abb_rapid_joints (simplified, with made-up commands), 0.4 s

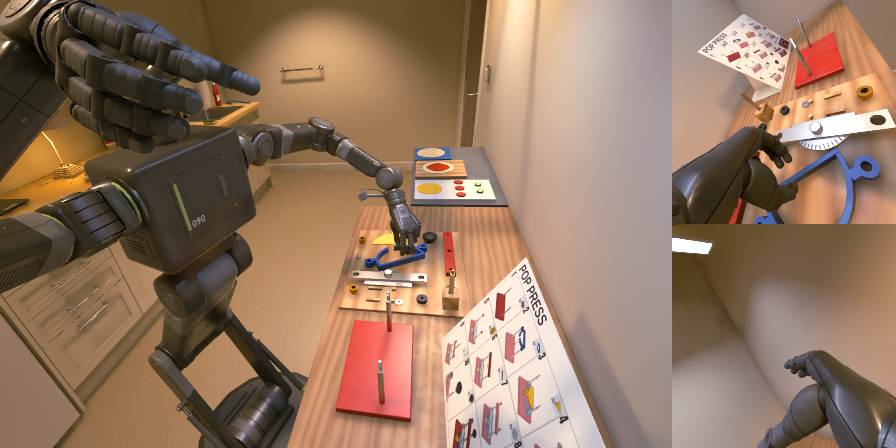R joints 116 54 -62 111 -132 96 -59, 490 -271 686, 85 35 -39, 45 -88 19, 96, tips 15 -12 123, 21 106 124, 4 106 125, -13 107 122, -28 104 102. L joints -7 80 -16 100 101 -39 -44, 367 416 71, 0 0 -100, -74 67 0, 26, tips 15 -26 125, 24 -67 125, 6 -67 125, -9 -40 66, -21 -39 59. Torso joints 382. Base. Camera 693 -460 716, -47 73 -50, 87 49 -10
T_ROB_R: MoveAbsJ [115.8,53.9,-62.5,111.1,-131.6,95.7,-58.6], v10, fine, tool0;
T_ROB_R: g_MoveTo 96.0;
T_ROB_R: Set_thumb [14.9,-12.0,123.1];
T_ROB_R: Set_index [21.1,105.6,124.2];
T_ROB_R: Set_middle [3.9,106.3,125.3];
T_ROB_R: Set_ring [-12.6,106.7,121.6];
T_ROB_R: Set_little [-28.2,104.4,102.2];
T_ROB_L: MoveAbsJ [-7.4,79.7,-15.7,100.3,101.4,-38.9,-44.5], v10, fine, tool0;
T_ROB_L: g_MoveTo 25.8;
T_ROB_L: Set_thumb [14.8,-26.4,124.6];
T_ROB_L: Set_index [23.5,-66.9,125.4];
T_ROB_L: Set_middle [5.8,-67.5,125.3];
T_ROB_L: Set_ring [-9.4,-40.2,65.8];
T_ROB_L: Set_little [-20.9,-39.2,59.3];
Set_torso [382.4];
Set_base [0.0,0.0,0.0];

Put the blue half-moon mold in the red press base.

T_ROB_L: MoveAbsJ [-4.8,75.5,-17.5,97.7,99.1,-40.9,-46.4], v50, fine, tool0;
T_ROB_L: Set_thumb [14.7,-26.7,124.7];
T_ROB_L: Set_middle [5.9,-67.5,125.3];
T_ROB_L: Set_ring [-9.5,-40.6,65.0];
T_ROB_L: Set_little [-20.8,-39.5,59.8];
